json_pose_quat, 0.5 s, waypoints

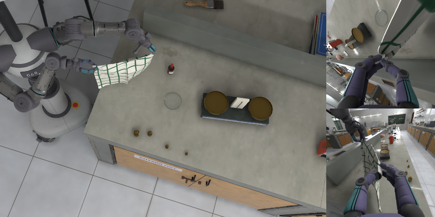R 264 236 1165, 51 84 -16, 85 -52 0, 0, tips 0 -4 98, 8 4 98, -8 4 98. L 305 491 1166, 37 40 -84, -86 -19 -47, 0, tips 0 6 96, 8 -3 97, -8 1 96. Camera 897 75 2622, -22 22 -95, 47 88 9
{"right": {"position": [0.264, 0.236, 1.165], "rotation": [0.317, -0.665, -0.374, -0.564], "gripper": 0.000, "thumb": [0.000, -0.004, 0.098], "index": [0.008, 0.004, 0.098], "middle": [-0.008, 0.004, 0.098]}, "left": {"position": [0.305, 0.491, 1.166], "rotation": [0.285, -0.771, 0.569, -0.031], "gripper": 0.000, "thumb": [0.000, 0.006, 0.096], "index": [0.008, -0.003, 0.097], "middle": [-0.008, 0.001, 0.096]}}

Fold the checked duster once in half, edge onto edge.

{"right": {"position": [0.339, 0.222, 1.153], "rotation": [0.301, -0.669, -0.344, -0.586], "gripper": 0.001, "thumb": [0.000, 0.009, 0.092], "index": [0.008, -0.005, 0.094], "middle": [-0.008, -0.005, 0.094]}, "left": {"position": [0.381, 0.478, 1.154], "rotation": [0.308, -0.755, 0.576, -0.053], "thumb": [0.000, -0.001, 0.093], "index": [0.008, 0.003, 0.094], "middle": [-0.008, 0.004, 0.095]}}
